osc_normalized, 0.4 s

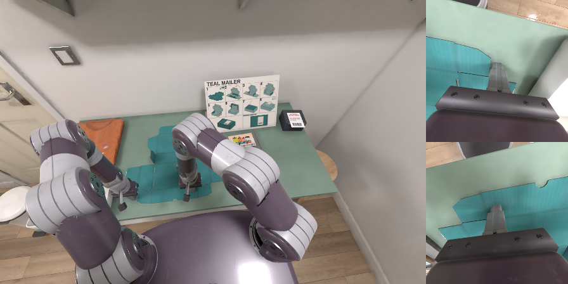R 341 31 15, 0 0 -100, 5 100 0, 0. L 351 311 12, 0 0 -100, 4 100 0, 0. Base. Head -10 54. Camera 13 -11 846, 57 -10 -81, -17 -98 0

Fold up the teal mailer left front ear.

[-0.001, -0.001, -0.004, 0.000, 0.000, 0.000, 1.00, 0.004, -0.014, 0.004, 0.000, 0.000, 0.000, 1.00, 0.000, 0.000, 0.000, 0.000, 0.000]
